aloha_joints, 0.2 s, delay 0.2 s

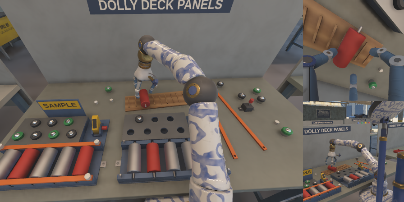R joints 8 49 50 54 -28 87 -66, 615 172 935, -2 14 -99, -11 98 14, 80, tips 0 -48 146, 41 24 147, -42 24 147. Torso joints 388. Base. Camera 23 147 1417, 73 -3 -69, -5 -100 0
[0.137, 0.849, 0.879, 0.939, -0.488, 1.518, -1.157, 0.56, 0.000, -0.048, 0.146, 0.041, 0.024, 0.147, -0.042, 0.024, 0.147, 0.388, 0.000, 0.000, 0.000]

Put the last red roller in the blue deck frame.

[0.163, 0.848, 0.873, 1.029, -0.487, 1.439, -1.141, 0.56, 0.000, -0.048, 0.146, 0.041, 0.024, 0.147, -0.042, 0.024, 0.147, 0.388, 0.000, 0.000, 0.000]
